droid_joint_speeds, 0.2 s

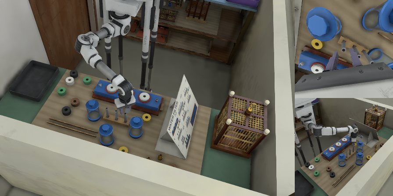R joints 21 105 -101 89 -74 80 25, 756 216 160, -1 1 -100, 65 -76 -1, 36. Torso joints 667. Base. Camera 1562 504 1446, -59 -12 -80, -29 96 7

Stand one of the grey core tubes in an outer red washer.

[-0.02, -0.14, -0.14, 0.03, -0.14, -0.15, 0.04, 0.67, 0.000, 0.000, 0.000, 0.00]
